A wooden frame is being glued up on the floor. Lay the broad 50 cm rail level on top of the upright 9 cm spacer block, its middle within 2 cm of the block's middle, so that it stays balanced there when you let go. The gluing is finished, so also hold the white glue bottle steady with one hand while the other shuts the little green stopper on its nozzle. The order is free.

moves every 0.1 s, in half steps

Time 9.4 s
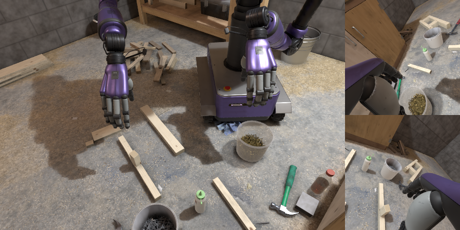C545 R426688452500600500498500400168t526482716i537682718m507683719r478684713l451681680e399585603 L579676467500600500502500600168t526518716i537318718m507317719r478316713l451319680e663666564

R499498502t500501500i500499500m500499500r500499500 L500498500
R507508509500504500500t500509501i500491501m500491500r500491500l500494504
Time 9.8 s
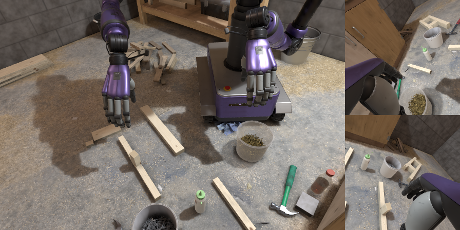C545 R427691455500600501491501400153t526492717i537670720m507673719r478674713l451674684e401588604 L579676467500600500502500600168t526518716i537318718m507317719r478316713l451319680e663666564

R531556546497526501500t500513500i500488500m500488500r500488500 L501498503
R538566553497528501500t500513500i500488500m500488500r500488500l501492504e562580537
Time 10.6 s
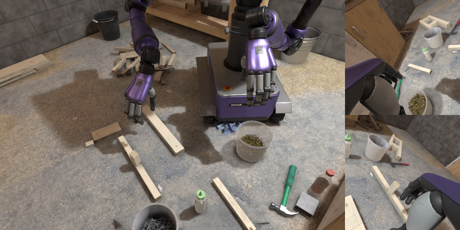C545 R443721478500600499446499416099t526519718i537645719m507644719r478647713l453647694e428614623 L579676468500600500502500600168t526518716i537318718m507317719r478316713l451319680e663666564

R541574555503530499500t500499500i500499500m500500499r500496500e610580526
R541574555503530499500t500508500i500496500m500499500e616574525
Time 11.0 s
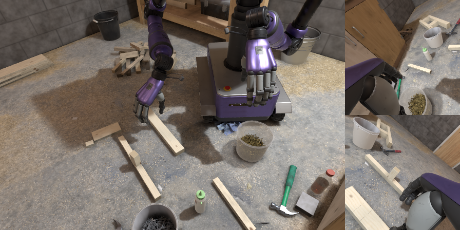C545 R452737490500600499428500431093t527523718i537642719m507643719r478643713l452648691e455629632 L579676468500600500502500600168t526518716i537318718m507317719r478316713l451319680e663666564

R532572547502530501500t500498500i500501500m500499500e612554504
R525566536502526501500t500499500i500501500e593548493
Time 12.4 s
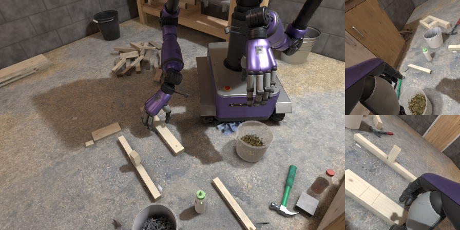C545 R456765496500600501416501446082t527527718i537636719m507636719r478636713l452640691e480642629 L579676468500600500502500600168t526518716i537318718m507317719r478316713l451319680e663666564

R499544502i500495500m500495500r500495500l500495500e509518477
R500522500t500504500i500495500m500495500r500495500l500495500e508512484
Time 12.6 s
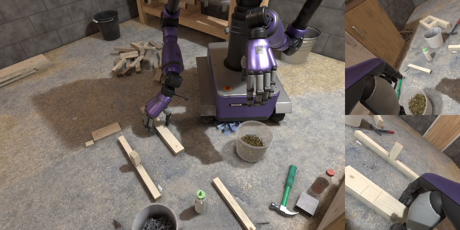C545 R456769496500600500416500446078t527529718i537633719m507633719r478634713l452637691e481643627 L579676468500600500502500600168t526518716i537318718m507317719r478316713l451319680e663666564

Rt500504500i500495500m500496500r500495500l500495500e504508489
Rt500504500i500495500m500496500r500495500l500495500
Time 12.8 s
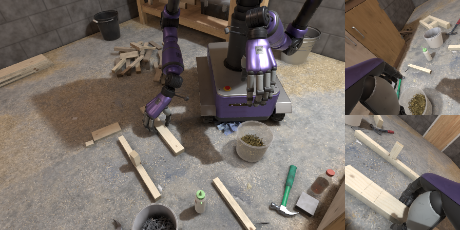C545 R456769496500600500416500446071t527532718i536630719m507630719r478630713l452633691e481644627 L579676468500600500502500600168t526518716i537318718m507317719r478316713l451319680e663666564

Rt500504500i500495500m500496500r500495500l500495500
Rt500504500i500495500m500496500r500495500l500495500
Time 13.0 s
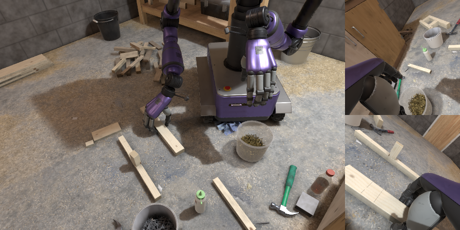C545 R456769496500600500415500447066t527534718i536626719m507627719r478627713l452630691e482644627 L579676468500600500502500600168t526518716i537318718m507317719r478316713l451319680e663666564

Rt500504500i500495500m500496500r500495500l500495500
Rt499504500i500495500m500496500r500495500l500495500
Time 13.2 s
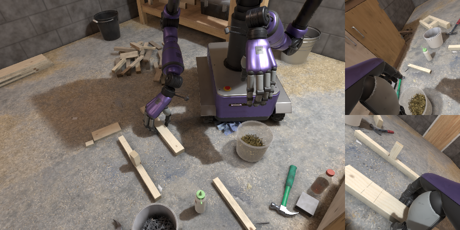C545 R456769496500600500415500447061t527537718i536624720m507625719r478624713l452627691e482644627 L579676468500600500502500600168t526518716i537318718m507317719r478316713l451319680e663666564

Rt499504500i501500500m500496500r500495500l500495500
Rt499500500i500501500m500496500r499500500l500495500
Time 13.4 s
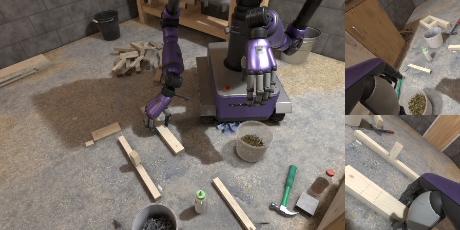C545 R456769496500600500415500447060t526537718i537624720m507623719r478622713l452624691e482644627 L579676468500600500502500600168t526518716i537318718m507317719r478316713l451319680e663666564

Rt500504499i500497499m499500500r500499500l500497500
Rt501513498i500492499m500498500r500498499
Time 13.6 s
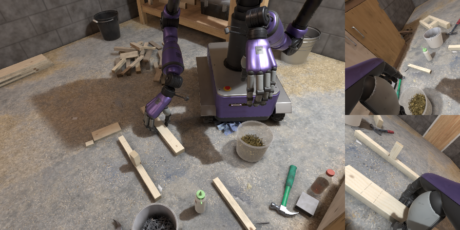C545 R456769496500600500416500446059t526537718i537623719m507623719r478622713l452622691e481644627 L579676468500600500502500600168t526518716i537318718m507317719r478316713l451319680e663666564

Rt502522496i500488498m500496499r501497499
R499494502t502525495i499488498m501494498r500496499
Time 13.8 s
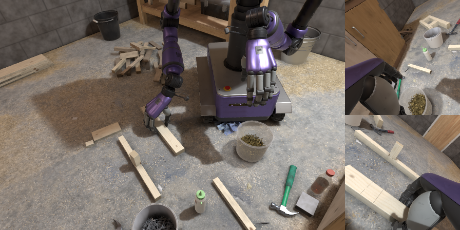C545 R456769496500600500416500446057t527539718i537622719m507623719r478622713l452622691e482644627 L579676468500600500502500600168t526518716i537318718m507317719r478316713l451319680e663666564

R499474502t501525495i499486497m500493498r500497499l500499500
R498448499l500498500
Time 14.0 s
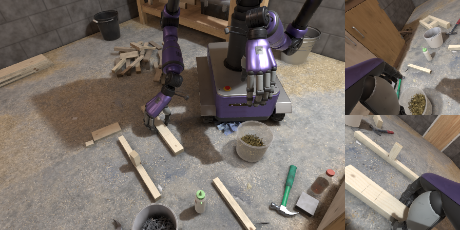C545 R456767497500600500415500447056t527540718i536622720m507622719r478622713l452621691e481643628 L579676468500600500502500600168t526518716i537318718m507317719r478316713l451319680e663666564

R496420491e480490507
R492402481e469492500
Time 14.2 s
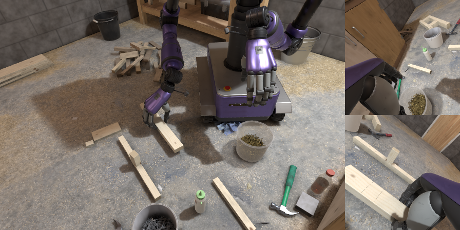C545 R456760496500600499415500447056t527540718i536622720m507622719r478622712l452620691e480641630 L579676468500600500502500600168t526518716i537318718m507317719r478316713l451319680e663666564

R483404459e461504476
R473418437e454520449
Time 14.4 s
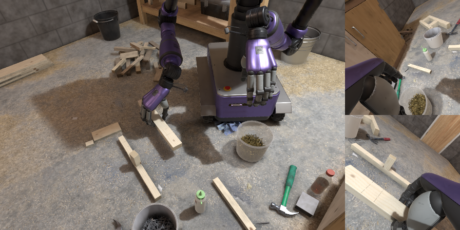C545 R454748491500600499415499447056t527540718i536622720m507622719r478622712l452620691e477640630 L579676467500600500502500600168t526518716i537318718m507317719r478316713l451319680e663666564

R464440416e450536423
R459454405e452544408
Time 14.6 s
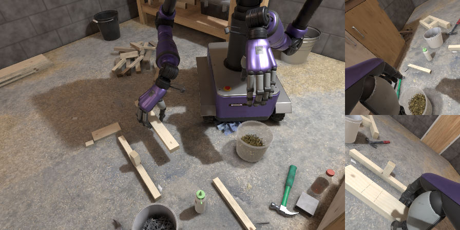C545 R451744484500600500415500447056t527540718i536622720m507622719r478622712l452620691e473643624 L579676468500600500502500600168t526518716i537318718m507317719r478316713l451319680e663666564

R456460402e454542402
R456458402e458536403
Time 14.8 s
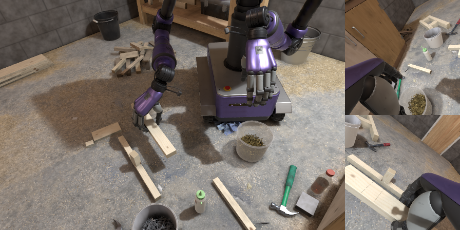C545 R445739471501600501415501447056t527540718i536622720m507622719r478622712l452620691e468647614 L579676468500600500502500600168t526518716i537318718m507317719r478316713l451319680e663666564

R457456404499498502500e463532403
R459456405e467528403
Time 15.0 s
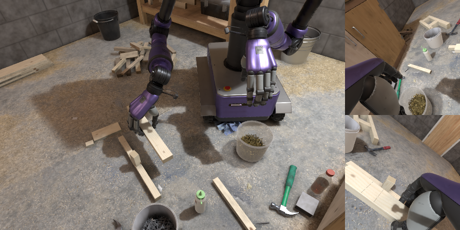C545 R441735461500600501416501446056t527540718i536622720m507622719r478622712l452620691e464650605 L579676468500600500502500600168t526518716i537318718m507317719r478316713l451319680e663666564

R459458405e468524402
R460458404e471520401
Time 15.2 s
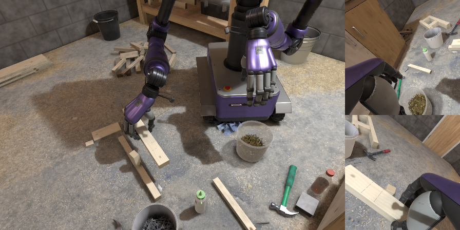C545 R436732450501600501416501446056t527540718i536622720m507622719r478622712l452620691e460653595 L579676468500600500502500600168t526518716i537318718m507317719r478316713l451319680e663666564

R457460404e473518402
R459468405e477514402
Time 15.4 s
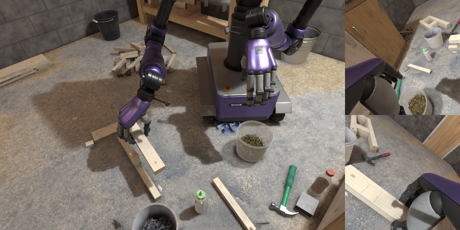C545 R432728440501600502416501446056t527540718i536622720m507622719r478622712l452620691e457654584 L579676468500600500502500600168t526518716i537318718m507317719r478316713l451319680e663666564

R464494413
R468516425496498502500
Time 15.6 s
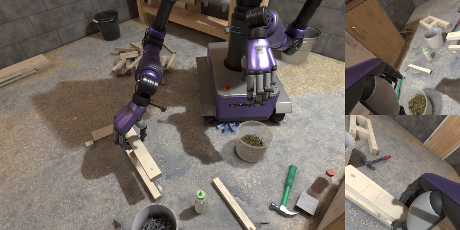C545 R429728432501600502416502446056t527540718i536622720m507622719r478622712l452620691e454655574 L579676467500600500502500600168t526518716i537318718m507317719r478316713l451319680e663666564

R477532449
R487530471
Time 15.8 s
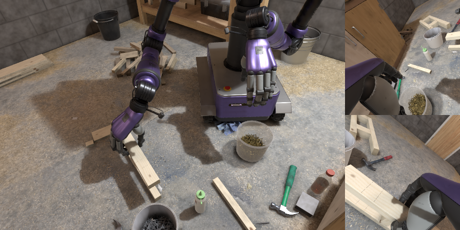C545 R425733425501600503416502445056t527540718i536622720m507622719r478622712l452620691e454656567 L579676468500600500502500600168t526518716i537318718m507317719r478316713l451319680e663666564

R497516489
Rt499524495m501493498r500498500
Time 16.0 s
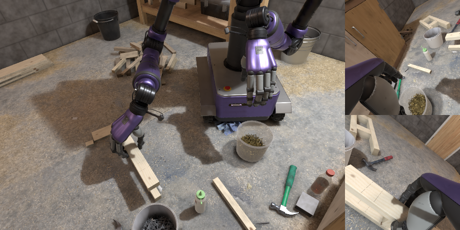C545 R425735424501600502416501445056t527540718i536622720m507622719r478622712l452620691e455657566 L579676467500600500502500600168t526518716i537318718m507317719r478316713l451319680e663666564

hold
hold
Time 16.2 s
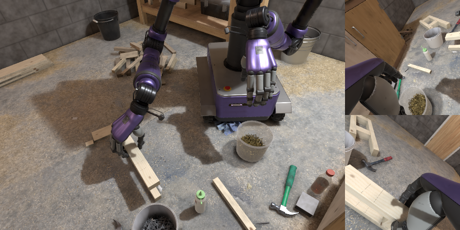C545 R425735424500600501416500446056t526540718i536622720m507622719r478622713l452620691e455657567 L579676467500600500502500600168t526518716i537318718m507317719r478316713l451319680e663666564

hold
hold
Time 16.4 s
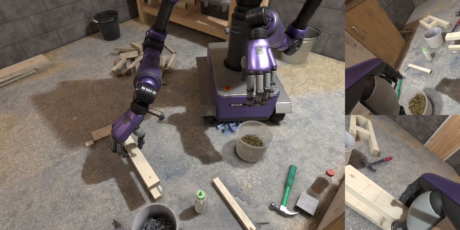C545 R425735424500600500416500446056t526540718i536622720m507622719r478622713l452620691e455657567 L579676467500600500502500600168t526518716i537318718m507317719r478316713l451319680e663666564

R500492500
hold
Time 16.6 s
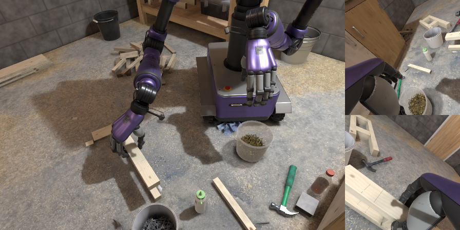C545 R425734424500600500416500446056t526540718i536622720m507622719r478622713l452620691e455657567 L579676468500600500502500600168t526518716i537318718m507317719r478316713l451319680e663666564

hold
hold
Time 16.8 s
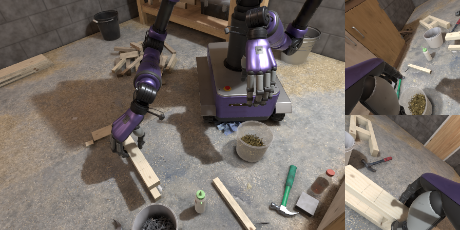C545 R425734424500600500416500446056t526540718i536622720m507622719r478622713l452620691e455657567 L579676468500600500502500600168t526518716i537318718m507317719r478316713l451319680e663666564

R500502500t500522495
R501510498t500520496i500488498m500494498
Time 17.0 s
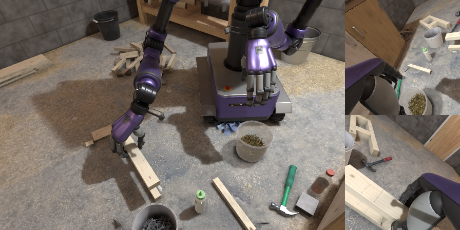C545 R425735424500600500416500446056t526540718i537622720m507622719r478622713l452620691e455657567 L579676468500600500502500600168t526518716i537318718m507317719r478316713l451319680e663666564

R500512500t500518497i500489498
R499506502t499516497i500490498m500495498
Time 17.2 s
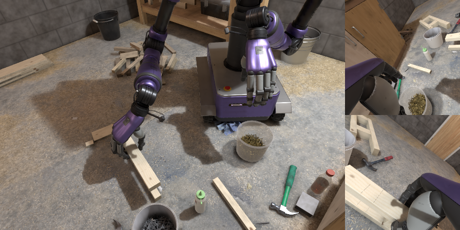C545 R425737424500600501416500446057t526539718i537622720m507622719r478622713l452620691e456657567 L579676468500600500502500600168t526518716i537318718m507317719r478316713l451319680e663666564

R499498502t499515497r500498500
Ri500491498
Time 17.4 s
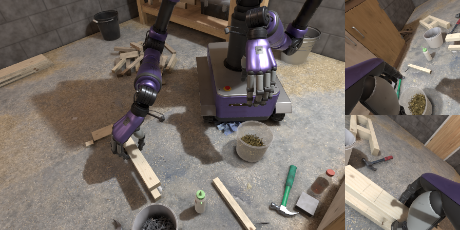C545 R425738424500600500416500446057t526539718i537622720m507622719r478622713l452620691e456657567 L579676468500600500502500600168t526518716i537318718m507317719r478316713l451319680e663666564

Rt500515497m500496499
Rt500514497
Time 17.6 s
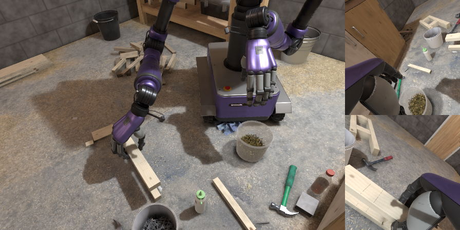C545 R425737424500600500416500446057t526539718i537622720m507622719r478622713l452620691e456657567 L579676468500600500502500600168t526518716i537318718m507317719r478316713l451319680e663666564

R500498500t500511498i500494499m500497499
R500500500t500504500i500498500m500499500r500499500
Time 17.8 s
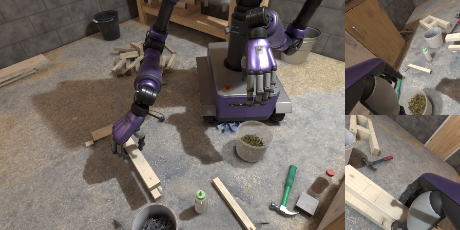C545 R425738424500600500416500446057t526538718i537622720m507622719r478622713l452620691e456657567 L579676468500600500502500600168t526518716i537318718m507317719r478316713l451319680e663666564

R500500500t500499500i500501500m500501500r500501500l500501500
Rt500498500i500502500m500502500r500503500l500503500
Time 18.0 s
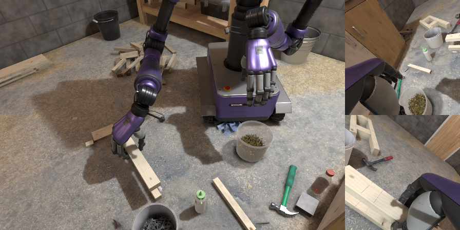C545 R425738424500600500416500446060t526537718i537623720m507623719r478623713l452620691e456657567 L579676468500600500502500600168t526518716i537318718m507317719r478316713l451319680e663666564

Rt500498500i500504500m500504500r500504500l500504500
Rt500497500i500505500m500505500r500505500l500505500
